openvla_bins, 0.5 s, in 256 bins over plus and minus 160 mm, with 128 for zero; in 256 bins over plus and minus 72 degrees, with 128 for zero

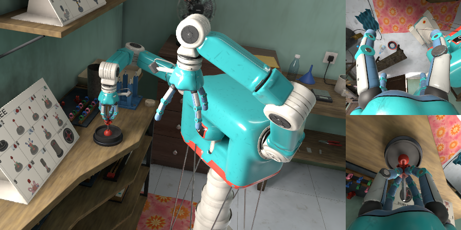R -280 7 1439, -11 87 49, -42 40 -81, 11, tips 0 -11 124, 13 0 123, 0 13 124, -12 0 124. L 26 -9 869, -10 86 50, -51 -48 72, 126, tips 0 73 123, 73 0 123, 0 -73 123, -73 0 123. Base. Camera 1679, 10 -86 -49

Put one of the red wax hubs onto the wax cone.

127 139 134 128 128 128 0 128 128 128 128 128 128 128 127 127 128 128 128 128 128 128 128 128 128 255 128 128 128 128 128 128 128 128 128 128 128 128 128 128 128
